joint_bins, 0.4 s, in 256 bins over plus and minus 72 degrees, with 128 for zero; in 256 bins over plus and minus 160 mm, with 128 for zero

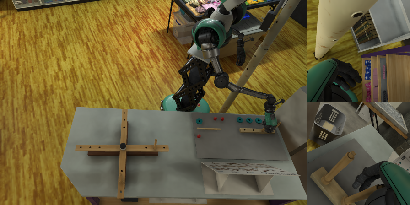R joints 38 13 -22 60 -7 -71 57, 621 -271 918, -1 0 -100, 77 -64 0, 32, tips 15 23 125, 24 70 126, 6 70 125, -10 40 66, -22 40 59. L joints -53 25 21 132 65 -56 61, 238 218 946, 12 -90 -41, -59 -40 70, 52, tips 15 -13 124, 21 -80 125, 4 -81 125, -12 -80 121, -27 -83 110. Torso joints 411. Base. Camera 279 -1327 2077, -28 52 -80, 83 56 8

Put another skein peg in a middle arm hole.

129 128 126 125 129 131 130 85 128 128 128 128 128 128 128 128 128 128 128 128 128 128 128 128 128 128 128 128 128 128 139 128 128 128 128 128 128 128 128 128 128 128 128 128 128 128 128 128 128 128
